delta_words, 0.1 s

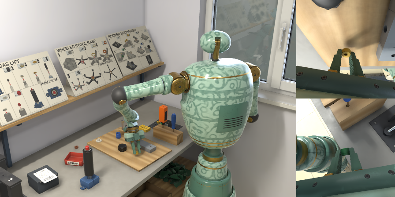R 315 1055 2078, -45 85 -29, -53 1 85, 20. L -65 1118 1818, 15 93 -32, 90 0 43, 20. Base. Camera 1164, 0 39 92, 100 0 0

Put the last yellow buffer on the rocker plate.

R right 0 close 11 L right 4 up 35 away 29 tipaway 1 ccw 9 tipleft 2 close 8 B500500500
